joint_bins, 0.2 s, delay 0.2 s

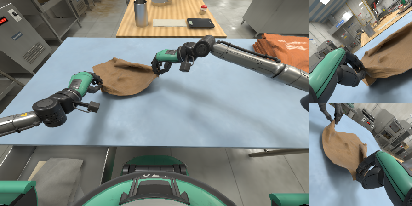R joints 81 47 -78 104 85 -39 -10, 538 -19 880, 11 24 -97, 46 85 26, 0, tips 17 45 121, 21 59 125, 4 59 124, -13 55 122, -28 57 109. L joints 95 92 -117 142 -16 -48 99, 470 251 868, 54 -5 -84, -84 4 -55, 0, tips 16 -43 122, 21 -58 125, 4 -56 124, -13 -53 122, -27 -55 109. Torso joints 196. Base. Head 0 48. Camera 155 0 1227, 52 0 -85, 0 -100 0

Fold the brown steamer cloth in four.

127 135 132 133 130 131 131 1 128 128 128 128 128 128 128 128 128 128 128 128 128 128 128 131 127 133 129 137 129 124 0 128 128 128 128 128 128 128 128 128 128 128 128 128 128 128 128 128 128 128 128 128
